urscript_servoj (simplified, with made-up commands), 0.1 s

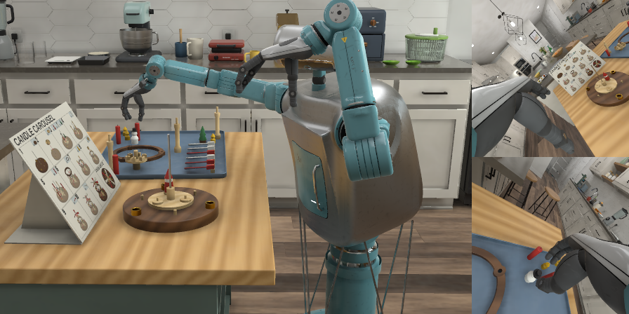R joints 108 74 -76 56 64 -71 30, 558 -708 112, 0 1 -100, 66 -75 -1, 42, tips 15 18 124, 23 75 125, 6 75 125. L joints 112 60 -18 111 98 -114 27, 420 316 381, 23 -11 -97, -87 42 -26, 96, tips 15 12 123, 21 -106 124, 4 -106 125. Torso joints 146. Base. Camera 875 1480 626, -30 -91 -30, -95 31 0
right: servoj([1.8833, 1.3001, -1.3273, 0.9774, 1.1159, -1.2308, 0.5275])
right: rq_move(144)
right: set_thumb([0.015, 0.018, 0.124])
right: set_index([0.023, 0.075, 0.125])
right: set_middle([0.006, 0.075, 0.125])
left: servoj([1.9500, 1.0537, -0.3104, 1.9330, 1.7055, -1.9828, 0.4631])
left: rq_move(0)
left: set_thumb([0.015, 0.012, 0.123])
left: set_index([0.021, -0.106, 0.124])
left: set_middle([0.004, -0.106, 0.125])
set_torso([0.146])
set_base([0.000, 0.000, 0.0000])

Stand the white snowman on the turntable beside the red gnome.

right: servoj([1.8515, 1.2848, -1.3268, 0.9208, 1.1206, -1.1825, 0.5132])
right: set_index([0.023, 0.076, 0.125])
